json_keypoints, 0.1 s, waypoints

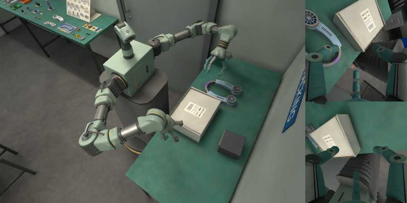R 442 -207 214, 0 42 -91, -77 -58 -27, 94, tips 0 -55 146, 48 27 146, -47 28 146. L 444 272 200, -3 -64 -76, -9 -76 64, 94, tips 0 55 147, 47 -28 147, -48 -28 147. Base. Camera 688 -555 1038, -41 42 -81, 81 58 -10
{"right": {"points": [441.7, -257.6, 322.6, 485.8, -174.2, 229.1, 398.3, -240.2, 198.3], "thumb": [0.0, -55.1, 146.4], "index": [47.6, 27.3, 146.5], "middle": [-47.3, 27.6, 146.5]}, "left": {"points": [447.7, 349.3, 291.2, 438.8, 228.6, 236.3, 449.1, 315.3, 162.8], "thumb": [0.0, 55.0, 146.9], "index": [47.2, -27.6, 146.6], "middle": [-48.0, -27.8, 146.8]}, "base": [0.0, 0.0, 0.000]}

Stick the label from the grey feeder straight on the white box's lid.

{"done": true}
